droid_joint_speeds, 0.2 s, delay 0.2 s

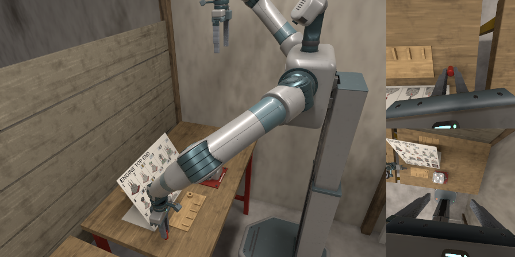R joints 133 24 -90 103 -47 97 -98, 438 -60 705, 0 0 -100, 0 -100 0, 128. L joints 74 61 -122 84 -95 43 -146, 507 529 34, 1 0 -100, -12 99 0, 21. Torso joints 925. Base. Camera 50 1110 977, 38 -78 -50, -91 -40 -6

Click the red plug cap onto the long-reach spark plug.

[0.00, 0.00, 0.00, 0.00, 0.00, 0.00, 0.00, 0.00, 0.31, 0.21, 0.04, 0.39, -0.11, 0.32, 0.15, 1.00, 0.000, 0.000, 0.000, 0.00]
